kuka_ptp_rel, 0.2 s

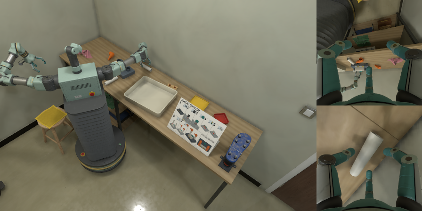R joints 93 68 -115 56 -105 79 -155, 471 -672 57, 7 -12 -99, 48 -86 14, 76, tips 0 -46 146, 40 23 146, -40 23 147. L joints 83 69 -60 105 -112 118 45, 444 337 260, 8 -37 -93, 71 67 -20, 92, tips 0 54 147, 47 -27 147, -47 -27 147. Torso joints 349. Base. Camera -1269 -127 1429, 61 -26 -75, -34 -94 5

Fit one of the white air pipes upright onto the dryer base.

R: PTP_REL {A1 -3.06, A2 -1.15, A3 0.84, A4 -2.31, A5 1.98, A6 -2.27, A7 -0.37}
R: GRIP(76.3)
L: GRIP(92.5)
